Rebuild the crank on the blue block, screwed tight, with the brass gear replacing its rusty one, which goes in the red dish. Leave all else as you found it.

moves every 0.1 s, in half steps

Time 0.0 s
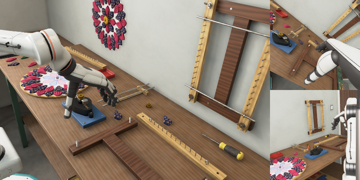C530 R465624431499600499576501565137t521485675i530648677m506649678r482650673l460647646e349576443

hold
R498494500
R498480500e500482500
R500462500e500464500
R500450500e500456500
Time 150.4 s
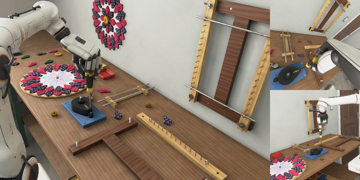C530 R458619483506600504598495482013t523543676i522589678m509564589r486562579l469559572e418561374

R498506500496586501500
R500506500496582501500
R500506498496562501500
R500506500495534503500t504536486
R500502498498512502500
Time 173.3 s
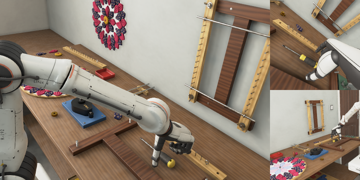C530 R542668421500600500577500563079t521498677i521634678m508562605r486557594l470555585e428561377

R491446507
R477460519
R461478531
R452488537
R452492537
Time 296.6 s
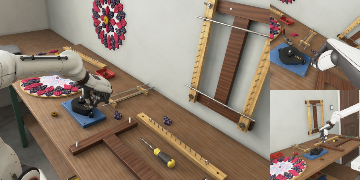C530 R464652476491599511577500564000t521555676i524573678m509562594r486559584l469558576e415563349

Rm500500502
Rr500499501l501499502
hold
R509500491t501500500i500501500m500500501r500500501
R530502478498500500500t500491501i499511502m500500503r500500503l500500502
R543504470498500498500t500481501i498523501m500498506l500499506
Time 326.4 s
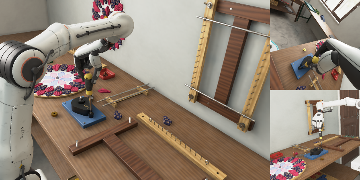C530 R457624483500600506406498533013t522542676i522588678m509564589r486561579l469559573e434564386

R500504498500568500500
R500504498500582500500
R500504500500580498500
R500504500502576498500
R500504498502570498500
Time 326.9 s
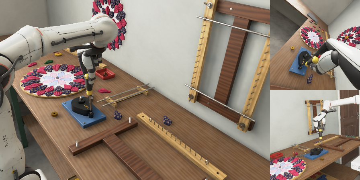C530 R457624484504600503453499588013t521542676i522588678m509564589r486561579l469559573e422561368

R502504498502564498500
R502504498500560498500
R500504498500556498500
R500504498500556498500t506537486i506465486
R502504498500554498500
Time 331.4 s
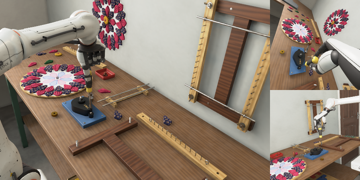C530 R457620484507600502484499599013t522542676i522588678m509564589r486561579l469559573e417561357

R501498496502442502500t503537486
R503502496500440502500
R501502496500432502500
R500502498500428502500
R500504498500422502500
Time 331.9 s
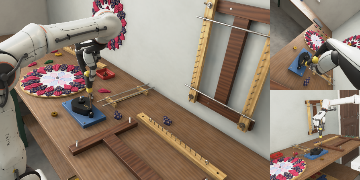C530 R457621483505600507429499570013t522542676i522589678m509564589r486561579l469559573e424561371

R501504496498418502500
R501504496498426502500
R500502498497454504500
R500500498497480504500
R500500498498492502500
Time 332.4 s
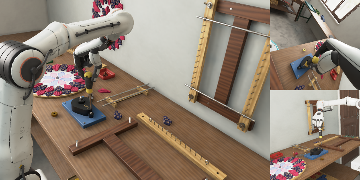C530 R457622483501600508405498532013t522542676i522589678m509564589r486561579l469559573e434564386

hold
hold
R501496496498502500500
hold
hold
R499500496
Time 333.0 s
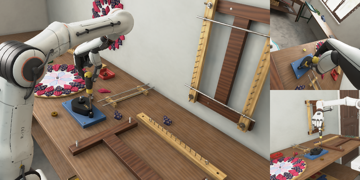C530 R457622483501600506405499532013t522542676i522589678m509564589r486561579l469559573e434564387

R499504496502500500500
R501506496
R501506496
R500506498
R500506498500504500500
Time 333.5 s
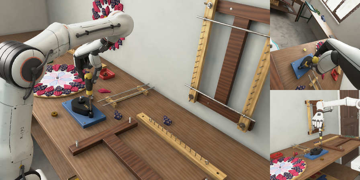C530 R457624483500600507405498532013t522542676i522589678m509564589r486561579l469559573e434564386

R500506498500534500500
R500504500500568500500
R498504498500580500500
R500504498502578500500
R500504500502576498500
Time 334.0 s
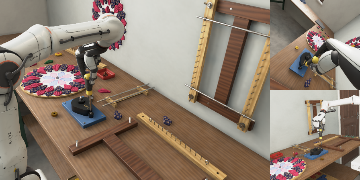C530 R457624483503600505436498577013t521542676i522589678m509564589r486561579l469559573e424561371

R500504500502572498500
R500504500502564498500
R502504498500558498500
R502504498500558498500
R500504498500556498500
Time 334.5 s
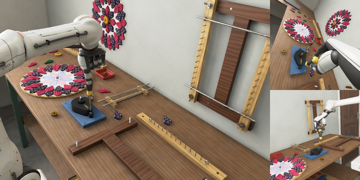C530 R458624484506600502491499600013t521542676i522589678m509564589r486561579l469559573e417562357

R500504498500554498500
R500506500500552498500
R500506500498552500500
R500506498498554500500
R502506498498556500500
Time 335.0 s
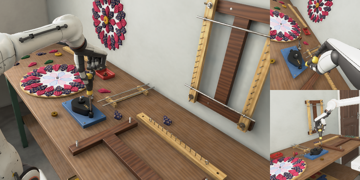C530 R458624484506600500540498592013t521542676i522589678m509564589r486561579l469559573e417562352

R502506498498558500500
R502506500496560497500
R502506500496570497500
R504506501496584499500
R504506499496594501500
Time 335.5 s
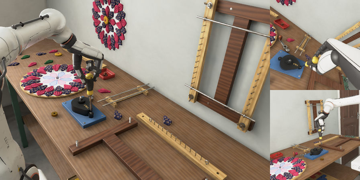C530 R458624484505600497582497557013t521542676i522589678m509564589r486561579l469559573e421561362

R502506498496596499500
R502506498494596499500
R502506498494590501500
R502506498496584501500
R500506498496572501500
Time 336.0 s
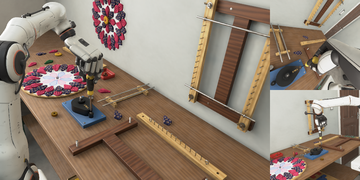C530 R459624483500600495594498467013t521542676i522589678m509564589r486561579l469559573e422564389

R500506498496542501500
hold
hold
hold
R498500500498496502500
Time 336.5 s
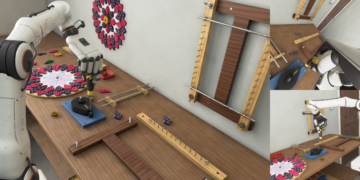C530 R459624483499600494587498450013t521543676i522589678m509564589r486561579l469559573e423566396

R498494500500490502500
R500488498500488500500
R501482496500488500500
R500484498500480500500
R500488500502468500500
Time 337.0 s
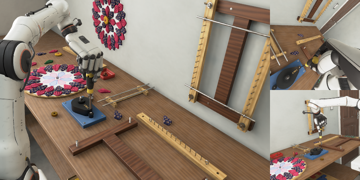C530 R459621483499600493591498459013t521542676i522589678m509564589r486561579l469559573e422565393

R498490498502446500500
R498490498502424500500
R498492498504412501500
R496496497504408499500
R496496497506408499500
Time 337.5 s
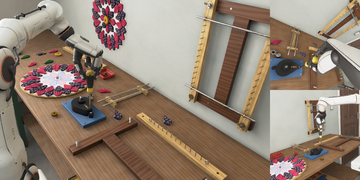C530 R459620484504600492596499529013t521542676i522589678m509564589r486561579l469559573e421561371

R496496497506408501500
R498496498506414501500
R499496496506428501500
R499496496506436501500
R501496496504440501500
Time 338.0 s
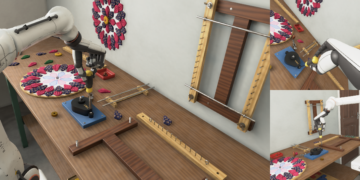C530 R458620484507600497550499587013t521542676i522589678m509564589r486561579l469559573e418562354

R500496498504444501500
R500496498504446503500
R501496496504446503500
R503496496504446501500
R500498498502444500500
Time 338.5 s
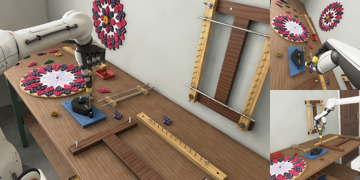C530 R457620483508600502500498600013t521542676i522589678m509564589r486561579l469559573e416562355

R500498498502442502500
R500500498502442502500
R503500496500438502500
R501502496500432502500
R501502496500428502500
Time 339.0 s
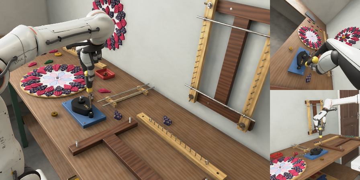C530 R457620483506600506445498583013t521542676i522589678m509564589r486561579l469559573e421561367

R501504496498424502500
R503504496498420502500
R502504498497426504500
R502502498497454504500
R500502498498480502500
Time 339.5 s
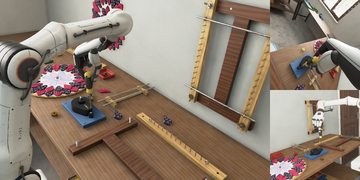C530 R457622483501600508406498534013t521542676i522589678m509564589r486561579l469559573e433563385

R499500496498492502500
hold
R500498498
R500496498498502500500
hold
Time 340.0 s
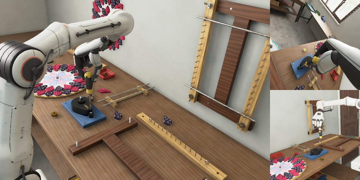C530 R457622483500600507405498531013t521542676i522589678m509564589r486561579l469559573e434564386

hold
R500500498
R500504498
R501506496
R499506496
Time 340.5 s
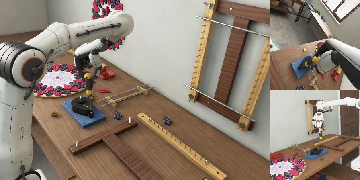C530 R457623483500600507405498532013t521542676i522589678m509564589r486561579l469559573e434564386

R498506498
R500506498500504500500
R500504498500534500500
R500506498500568500500
R500504498500582500500t505537486
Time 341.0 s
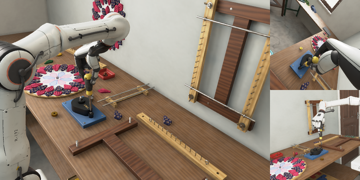C530 R457624483502600505421498561013t521543676i522589678m509564589r486561579l469559573e430562380

R500504500502580500500
R500504500502576500500
R502504498502570498500
R502504498502564498500
R500504498500560498500
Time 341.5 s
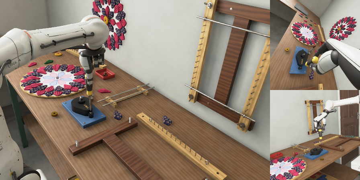C530 R457624483505600503475498597013t522543676i522589678m509564589r486561579l469559573e418561362

R500504498500558498500
R500506500500556498500
R502506500500552498500
R502506498498552498500
R500506498498552498500
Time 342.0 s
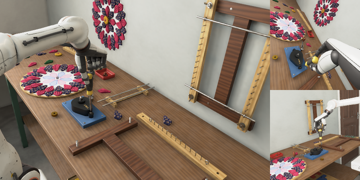C530 R458624484506600501521498598013t522543676i522589678m509564589r486561579l469559573e416562353

R500506500498554500500
R502506498498556500500
R502506498498560500500
R502506498498560498500
R502506500496568497500
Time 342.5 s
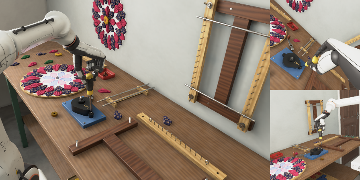C530 R458624484506600498572497569013t522543676i522589678m509564589r486561579l469559573e419562355

R502506500496584499500
R504506501496594501500
R504506499496596501500
R502506498494596499500
R500506498494590499500
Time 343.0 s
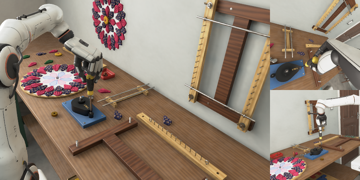C530 R459624483502600495599498489013t522543676i522589678m509564589r486561579l469559573e422562378

R500506498496586501500
R502506498496572501500
R502506498496540501500
R500506498496514501500
hold
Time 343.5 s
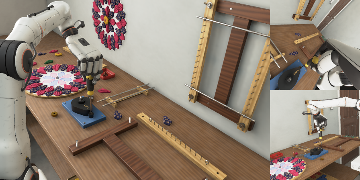C530 R459624483499600494586498450013t522543676i522589678m509564589r486561579l469559573e423566396

hold
R500500498500494502500
R500494498500488502500
R500488498500488500500
R500482498500488500500
